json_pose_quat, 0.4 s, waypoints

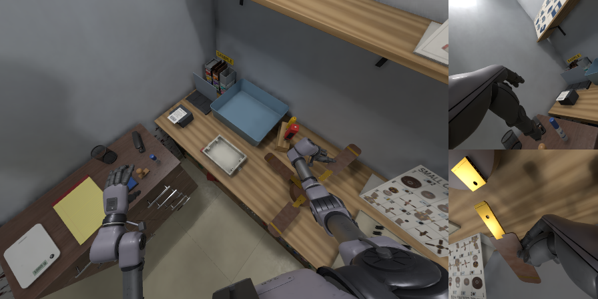R 295 -663 144, -58 -82 -1, 26 -18 -95, 0, tips 15 41 123, 21 52 126, 5 52 125, -12 42 56, -28 40 51. L 448 281 328, 70 -12 -71, -70 12 -71, 96, tips 15 12 123, 26 -105 124, 5 -106 125, -16 -106 122, -40 -102 103. Base. Head -18 66. Camera 217 -18 915, 39 -13 -91, -31 -95 0
{"right": {"position": [0.295, -0.663, 0.144], "rotation": [0.103, -0.321, -0.633, 0.697], "gripper": 0.000, "thumb": [0.015, 0.041, 0.123], "index": [0.021, 0.052, 0.126], "middle": [0.005, 0.052, 0.125], "ring": [-0.012, 0.042, 0.056], "little": [-0.028, 0.040, 0.051]}, "left": {"position": [0.448, 0.281, 0.328], "rotation": [0.246, -0.594, 0.707, -0.293], "gripper": 0.096, "thumb": [0.015, 0.012, 0.123], "index": [0.026, -0.105, 0.124], "middle": [0.005, -0.106, 0.125], "ring": [-0.016, -0.106, 0.122], "little": [-0.040, -0.102, 0.103]}, "base": [0.000, 0.000, 0.000], "head": [-0.314, 1.152]}

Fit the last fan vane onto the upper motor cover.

{"right": {"position": [0.296, -0.662, 0.107], "rotation": [0.103, -0.312, -0.637, 0.697], "thumb": [0.021, 0.076, 0.103], "index": [0.019, 0.028, 0.114], "middle": [0.005, 0.034, 0.114], "little": [-0.027, 0.040, 0.051]}, "left": {"position": [0.448, 0.280, 0.328], "rotation": [0.246, -0.594, 0.707, -0.294]}, "head": [-0.312, 1.152]}
